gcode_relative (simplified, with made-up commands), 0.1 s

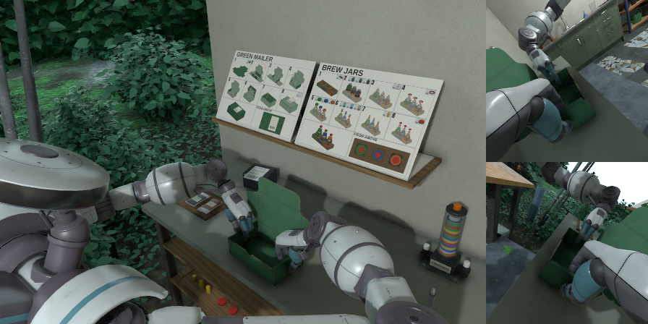R 700 -131 41, 2 8 -100, 17 98 9, 0, tips 21 47 151, 25 72 153, 9 56 78. L 736 87 44, -1 -13 -99, 16 98 -13, 0, tips 22 -49 150, 25 -72 153, 9 -56 78. Camera -79 -652 918, 67 58 -46, 63 -77 -7

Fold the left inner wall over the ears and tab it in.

T1 G91 G1 X0.1 Y0.3 Z0.0 A0.0 B0.0 C0.0 S0.6
T2 G91 G1 X0.2 Y0.3 Z-2.3 A0.5 B-0.1 C0.1 S0.0
T2 M100 (thumb) 0.0 1.5 0.7
T2 M100 (index) -0.2 -1.6 0.6
